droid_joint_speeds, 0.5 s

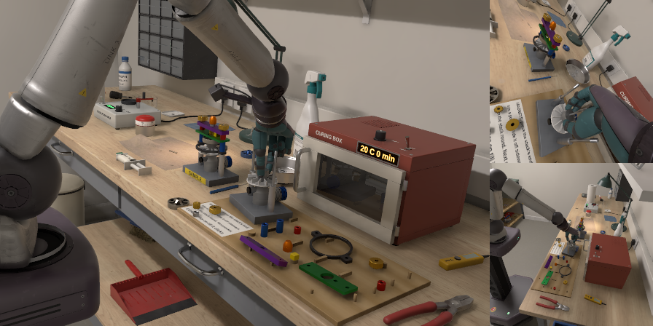R joints 20 28 28 100 21 26 -54, 574 99 107, 0 0 -100, 77 64 0, 18, tips 16 32 124, 24 64 125, 6 64 125, -10 40 62, -21 39 56. Torso joints 665. Base. Camera -97 -702 456, 58 75 -31, 80 -59 7

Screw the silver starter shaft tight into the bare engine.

[-0.66, -0.17, -0.65, 0.14, -0.22, -0.28, 0.97, 0.98, 0.000, 0.002, 0.000, 0.000, 0.000, 0.000, 0.000, 0.000, 0.000, 0.000, 0.002, -0.009, -0.001, 0.000, -0.006, 0.000, 0.000, 0.000, 0.000]
